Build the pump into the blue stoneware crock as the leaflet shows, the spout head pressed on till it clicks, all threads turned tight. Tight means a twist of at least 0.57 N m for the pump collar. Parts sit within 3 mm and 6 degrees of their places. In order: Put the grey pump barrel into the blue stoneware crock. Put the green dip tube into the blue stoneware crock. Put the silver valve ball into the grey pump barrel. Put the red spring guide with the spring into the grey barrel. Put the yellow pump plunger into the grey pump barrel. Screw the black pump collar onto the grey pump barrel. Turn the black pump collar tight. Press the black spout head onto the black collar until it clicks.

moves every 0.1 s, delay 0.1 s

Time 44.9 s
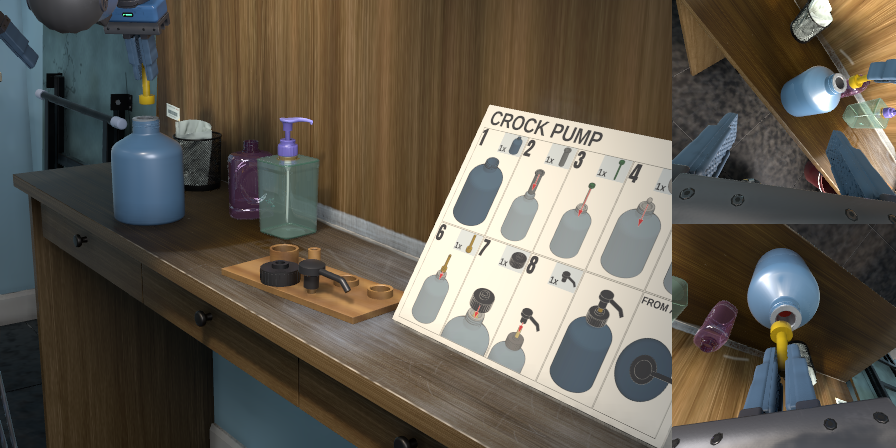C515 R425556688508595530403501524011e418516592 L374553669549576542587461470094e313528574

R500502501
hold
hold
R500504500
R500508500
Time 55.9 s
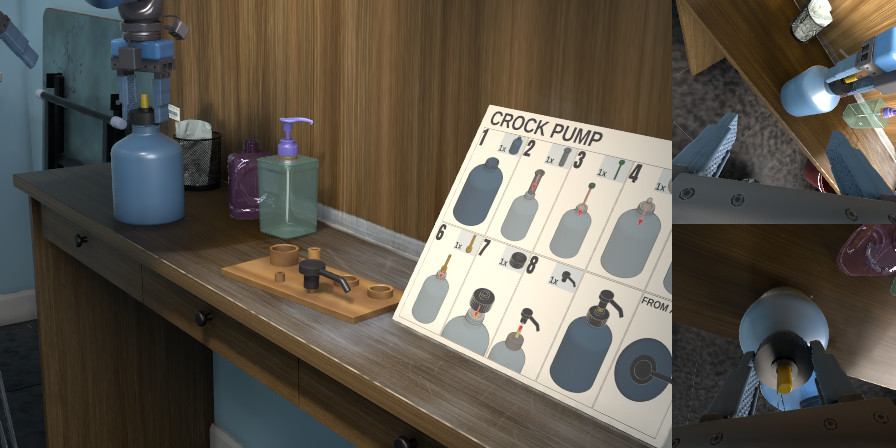C515 R424574688500600500587500451054e420504609 L374553668549576542587461470094e313528574

R500502500500554500500
R500502500500554500500
R500502500500554500500
R500502500500555500500
R500502500500555500500
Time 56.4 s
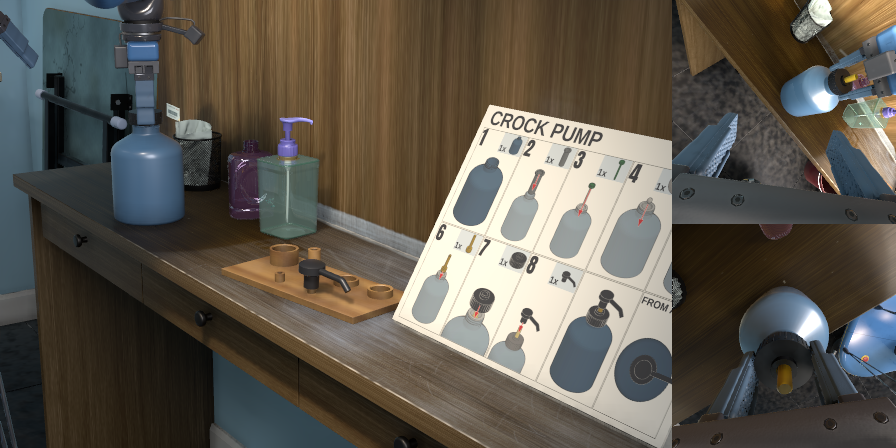C515 R424574688500600500508500400054e420504609 L374552668549576542587461470094e313528574

R500502500500554500500
R500502500500554500500
R500502500500554500500
R500502500500554500500
R500502500500555500500
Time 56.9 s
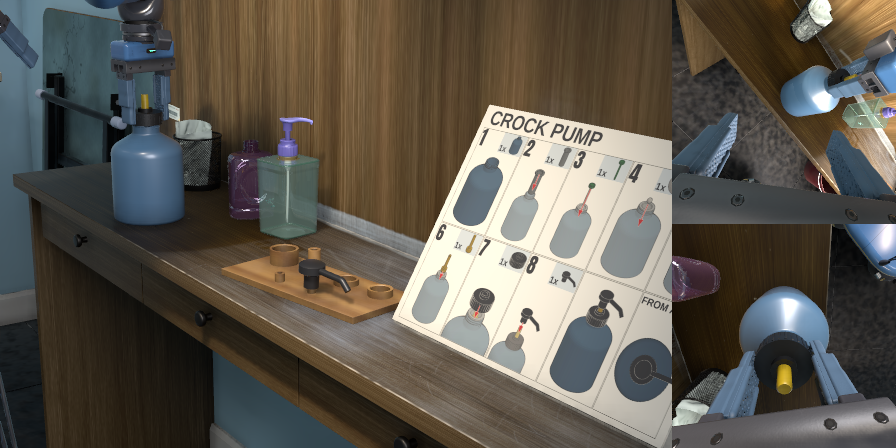C515 R424574688500600500420500440054e420504609 L374552668549576542587461470094e313528574

R500502500500555500500
R500502500500554500500
R500502500500554500500
R500502500500555500500
R500502500500555500500
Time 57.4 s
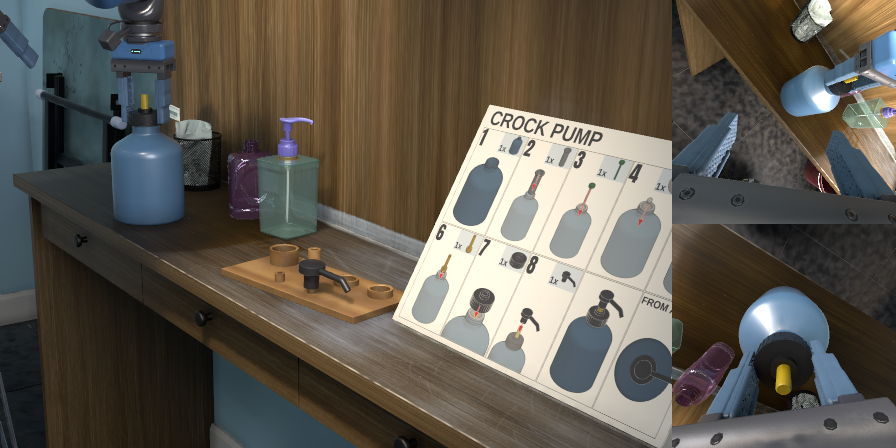C515 R424575688500600500404500527054e420504609 L374552668549576542587461470094e313528574

R500502500500554500500
R500502500500554500500
R500502500500554500500
R500502500500555500500
R500502500500554500500
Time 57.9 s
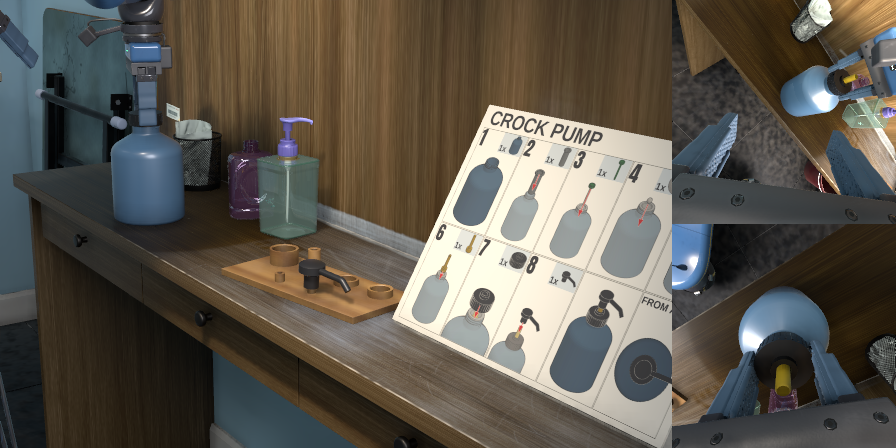C515 R424575688500600500482500598054e420504609 L374552668549576542587461470094e313528574

R500501500500554500500
R500501500500555500500
R500501500500555500500
R500501500500552500500
R500500500500545500500
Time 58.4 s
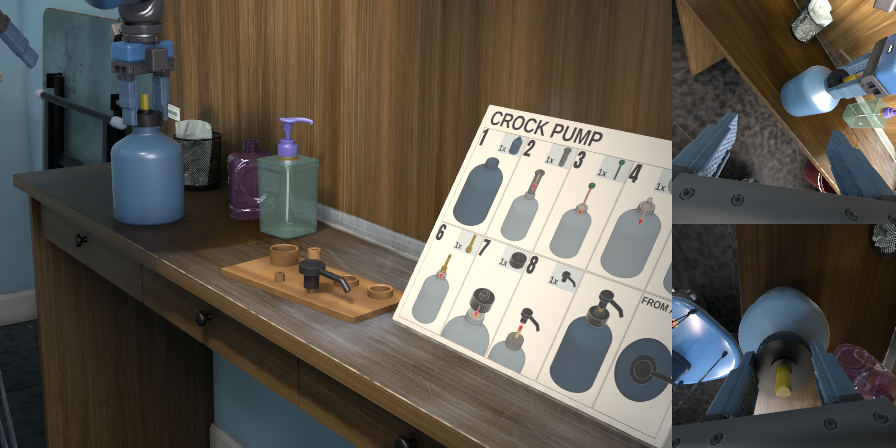C515 R424575688500600500575500566054e420504609 L374552668549576542587461470094e313528574

R500500500500535500512
R500500500500519500500
R500500500500506500500
hold
hold
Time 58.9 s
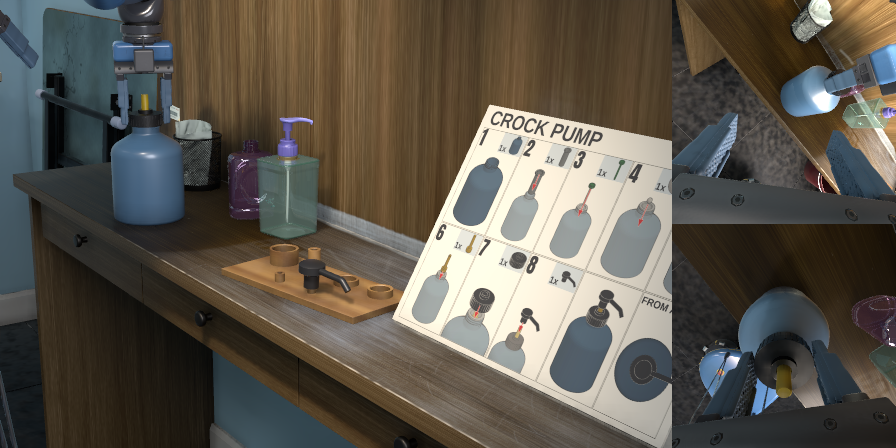C515 R424575688500600500598500520065e420504609 L374553668549576542587461470094e313528574

hold
R500499500500498500500
R500499500500488500500
R500499500500475500500
R500499500500463500500
R500499500500455500500
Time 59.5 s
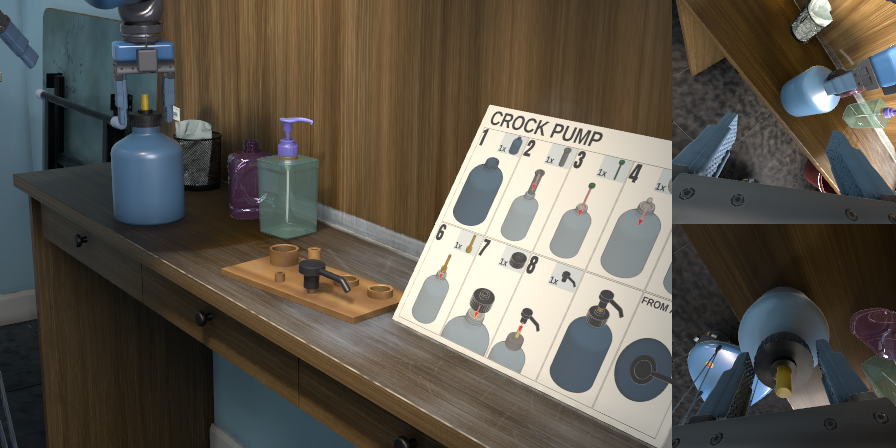C515 R424575688500600500594500533066e420504609 L374553668549576542587461470094e313528574

R500500500500452500500
R500500499500451500500
R500500499500451500500
R500500500500451500500
R500500500500451500500
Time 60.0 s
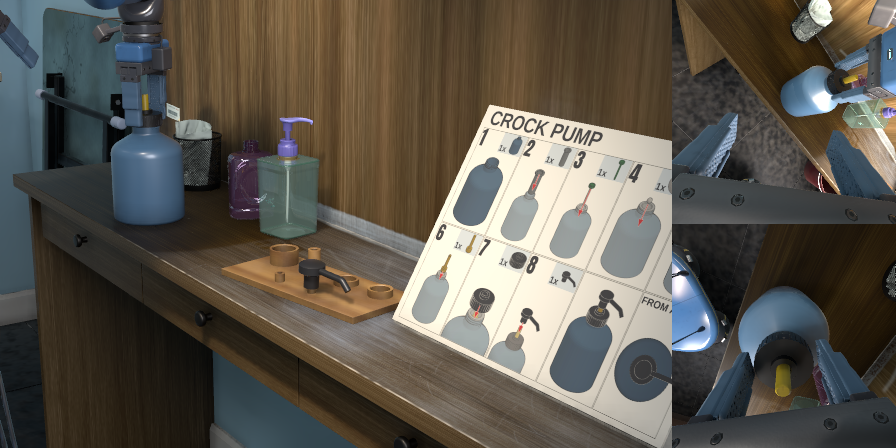C515 R424575688500600500527500596066e420504609 L374553668549576542587461470094e313528574

R500499500500451500500
R500499500500451500500
R500500500500451500500
R500500499500451500500
R500500499500451500500
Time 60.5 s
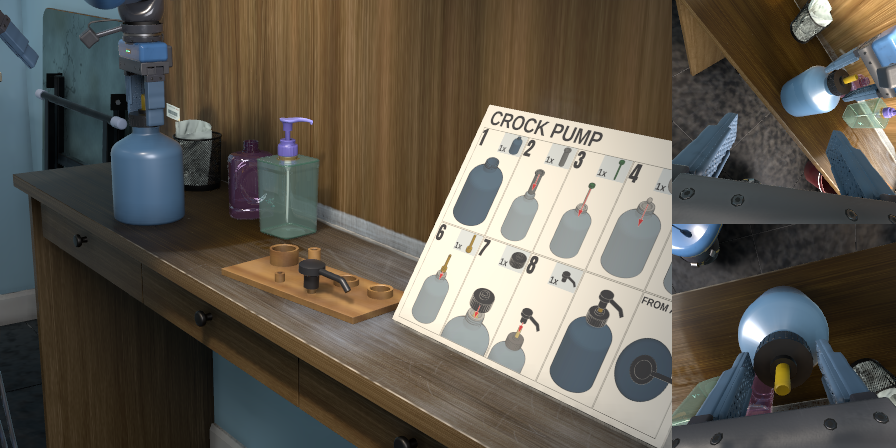C515 R424575688500600500438500579066e420504609 L374553668549576542587461470094e313528574

R500500500500451500500
R500500500500451500500
R500499500500452500500
R500499500500451500500
R500500500500451500500
